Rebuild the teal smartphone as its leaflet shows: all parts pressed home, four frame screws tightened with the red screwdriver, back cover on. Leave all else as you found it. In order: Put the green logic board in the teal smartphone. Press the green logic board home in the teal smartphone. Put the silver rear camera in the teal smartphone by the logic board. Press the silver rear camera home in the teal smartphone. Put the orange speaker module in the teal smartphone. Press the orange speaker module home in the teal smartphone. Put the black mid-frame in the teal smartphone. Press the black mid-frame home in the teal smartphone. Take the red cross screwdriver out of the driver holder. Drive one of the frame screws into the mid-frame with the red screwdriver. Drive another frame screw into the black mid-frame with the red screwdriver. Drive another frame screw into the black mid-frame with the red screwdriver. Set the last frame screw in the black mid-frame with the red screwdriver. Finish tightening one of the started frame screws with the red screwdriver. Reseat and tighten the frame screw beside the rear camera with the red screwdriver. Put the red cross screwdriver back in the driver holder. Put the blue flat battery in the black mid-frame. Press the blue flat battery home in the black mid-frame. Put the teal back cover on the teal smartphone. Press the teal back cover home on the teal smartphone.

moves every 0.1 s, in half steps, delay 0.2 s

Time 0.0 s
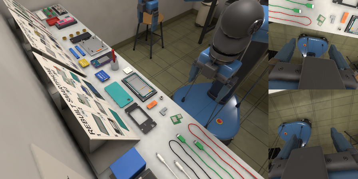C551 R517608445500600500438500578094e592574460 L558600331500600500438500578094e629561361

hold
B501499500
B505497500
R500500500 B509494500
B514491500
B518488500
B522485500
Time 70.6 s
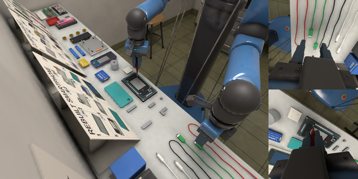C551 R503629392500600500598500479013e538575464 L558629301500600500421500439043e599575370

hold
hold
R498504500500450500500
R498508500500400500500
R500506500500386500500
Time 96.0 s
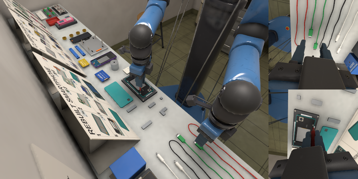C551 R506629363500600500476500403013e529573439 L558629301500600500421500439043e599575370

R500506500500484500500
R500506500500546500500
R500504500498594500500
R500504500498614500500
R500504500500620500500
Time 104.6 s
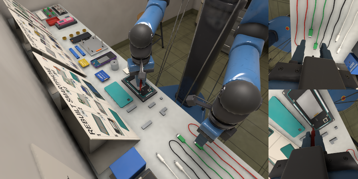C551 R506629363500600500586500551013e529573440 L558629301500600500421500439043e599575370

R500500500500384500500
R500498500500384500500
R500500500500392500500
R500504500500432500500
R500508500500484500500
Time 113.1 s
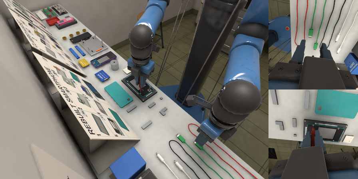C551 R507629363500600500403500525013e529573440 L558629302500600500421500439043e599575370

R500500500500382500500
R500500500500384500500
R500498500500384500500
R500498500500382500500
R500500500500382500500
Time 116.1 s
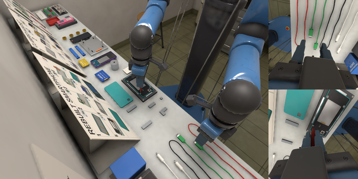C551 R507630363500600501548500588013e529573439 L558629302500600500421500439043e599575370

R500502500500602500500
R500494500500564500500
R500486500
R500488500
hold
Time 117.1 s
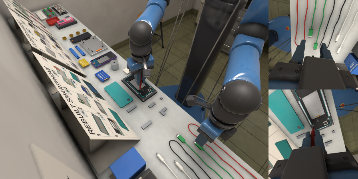C551 R505626366500600500590500544013e529573442 L558629301500600500421500439043e599575370

R475496556500422500500
R478498553500418500500
R479498549502418500500
R479500547502418500500
R480500545500416500500
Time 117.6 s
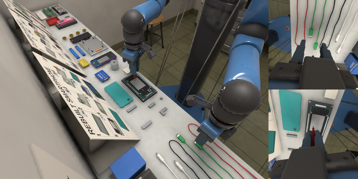C551 R498624381500600500530500595013e532575452 L558629302500600500421500439043e599575370

R480500545500418500500
R479500547500418502500
R479500547500416502500
R479502549502416500500
R476504552502420500500
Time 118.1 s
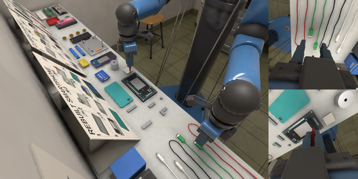C551 R493624394500600499453501588013e536575460 L558629302500600500421500439043e599575370

R476508554500424500500
R477512550500434500500
R484518535502460502500
R494522519502484502500
R499514506
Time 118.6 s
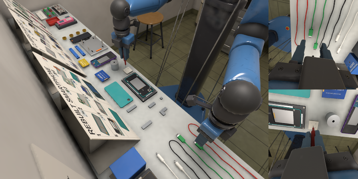C551 R488627406500600500414500552013e541574465 L558629302500600500421500439043e599575370

hold
hold
hold
R500508500
R498516500
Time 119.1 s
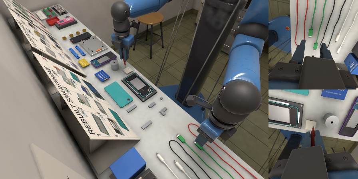C551 R488629407500600500413500550013e541574465 L558629302500600500421500439043e599575370

R498516500
R500512500
hold
hold
hold
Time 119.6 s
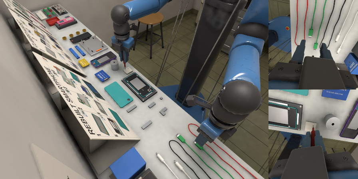C551 R487633406500600500413500550013e541574465 L558629302500600500421500439043e599575370

R501480496500498500500
R502464492500490500500
R502466484500458500500
R503476478500428498500
R506484475500414498500
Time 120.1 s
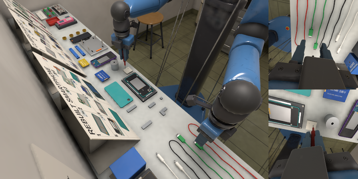C551 R488627405500600500407500537013e540574465 L558629302500600500421500439043e599575370

R505492477500412500500
R503494478500410500500
R503496478500410500500
R505498479498412500500
R505498479498412500500
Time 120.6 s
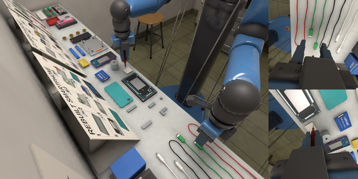C551 R489625398500600501411500455013e537575461 L558629302500600500421500439043e599575370

R502498480500410500500
R502498480500410500500
R505498479500412500500
R505500479500412500500
R505502479500410500500
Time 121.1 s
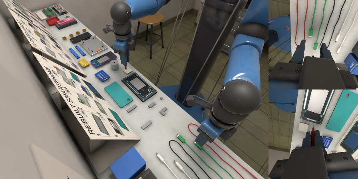C551 R490624392500600500475500403013e534575458 L558629302500600500421500439043e599575370

R503500478498410500500
R503500476498412500500
R504504474500416500500
R504508474500430500500
R505510479500452500500
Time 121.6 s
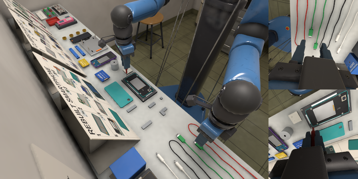C551 R491625385500600501561500421013e532575453 L558629302500600500421500439043e599575370

R503508488498476500500
R500502498
hold
hold
R502506500
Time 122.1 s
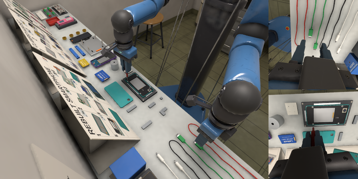C551 R491627383500600500573500432013e531575452 L558629302500600500421500439043e599575370

R502514502
R500514502
R500510500
hold
hold
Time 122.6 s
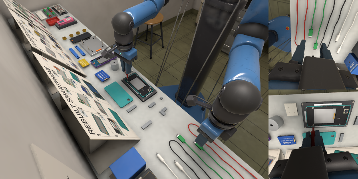C551 R491629383500600500573500431013e531575452 L558629302500600500421500439043e599575370

hold
R500504500502498500500
R500506500502506500500
R500506500500550500500
R500506502500596500500
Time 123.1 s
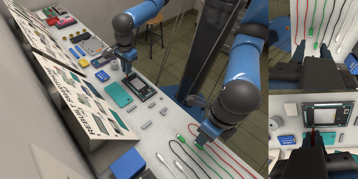C551 R491629383500600500572500430013e531575452 L558629302500600500421500439043e599575370

R500506502500614500500
R500506502500618500500
R500506500500620500500
R502506500500620500500
R502506502500618500500
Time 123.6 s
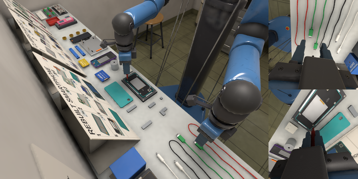C551 R491629383500600500467500405013e531575452 L558629302500600500421500439043e599575370

R500506502500618498500
R500506500500618498500
R500504500500618500500
R500502500500618500500
R500502500500618500500
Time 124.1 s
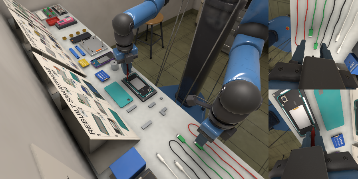C551 R491630383500600500403500477013e531575452 L558629302500600500421500439043e599575370

R500502500500618498500
R500502500500618498500
R500502500500618500500
R500502500500616500500
R500502500500618500500
